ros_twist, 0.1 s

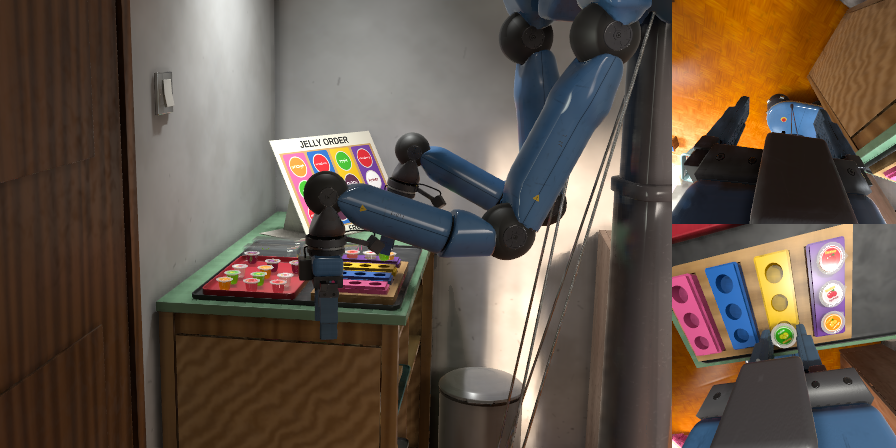R 371 -236 84, 23 -7 -97, -28 -96 0, 35. L 546 224 57, 0 0 -100, 0 -100 0, 94. Base. Camera 680 1712 524, -10 -98 -19, -99 10 1

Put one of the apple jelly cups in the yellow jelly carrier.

right_twist: {linear: {x: -0.006, y: 0.012, z: -0.074}, angular: {x: 0.00, y: 0.00, z: 0.00}}
right_gripper: {position: 0.000}
left_twist: {linear: {x: 0.000, y: 0.000, z: 0.000}, angular: {x: 0.00, y: 0.00, z: 0.00}}
left_gripper: {position: 0.094}
cmd_vel: {linear: {x: 0.000, y: 0.000}, angular: {z: 0.00}}
